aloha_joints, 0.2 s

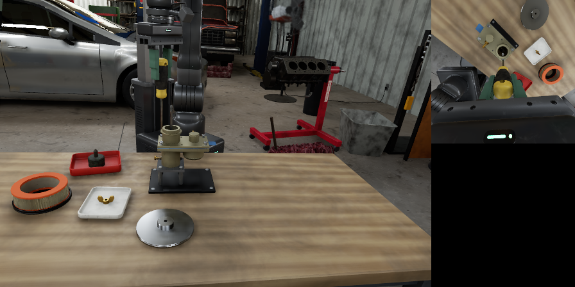R joints 48 11 79 0 90 -52, 278 -334 301, 0 0 -100, 7 -100 0, 32. Torso joints 385. Base. Camera 863 -846 439, -56 73 -39, 77 63 7
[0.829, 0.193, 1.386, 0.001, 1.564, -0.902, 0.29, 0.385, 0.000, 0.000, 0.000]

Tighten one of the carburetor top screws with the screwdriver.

[0.828, 0.196, 1.384, 0.000, 1.564, -1.407, 0.20, 0.385, 0.000, 0.000, 0.000]
